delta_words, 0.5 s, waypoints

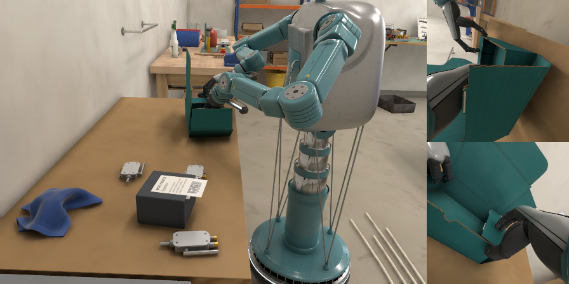R 19 402 1378, -29 96 -2, -96 -29 -4, 54, tips 15 13 124, 21 80 125, 4 83 125. L -34 427 1159, -55 84 -2, 5 0 -100, 0, tips 15 -41 124, 21 -53 125, 4 -51 125. Base. Camera 1331, 1 40 92, 100 -2 0

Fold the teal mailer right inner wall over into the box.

R right 4 down 7 away 1 tipaway 1 tipright 2 open 6t500497500i500504500m500502500 L left 1 tipright 1t500480491i498517492m501506497 B500500500
